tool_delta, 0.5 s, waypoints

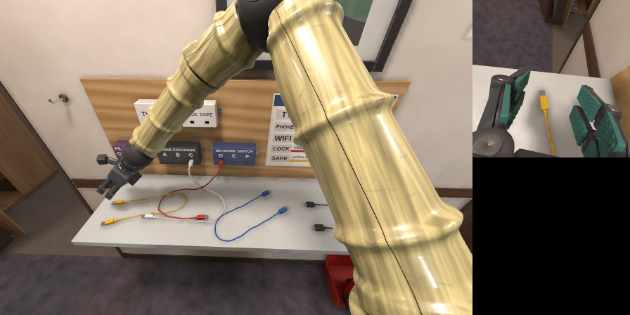R -436 470 475, -68 72 15, 23 1 97, 65. Head -7 36. Camera 572, 0 59 81, 100 0 0

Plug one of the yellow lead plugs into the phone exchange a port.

R495496524504499494500 E501500
